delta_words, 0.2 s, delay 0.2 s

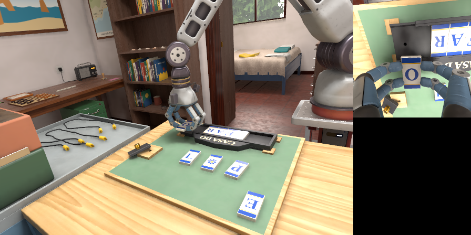R -5 317 711, 0 100 -1, 78 0 -63, 31, tips 18 -24 130, 18 22 129, -18 23 129, -18 -24 130. Base. Camera 369, -4 36 93, 99 12 0

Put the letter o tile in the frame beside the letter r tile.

R right 24 down 13 away 48 ccw 3 close 15t500507497i500488495m500487495r500514495 B500500500
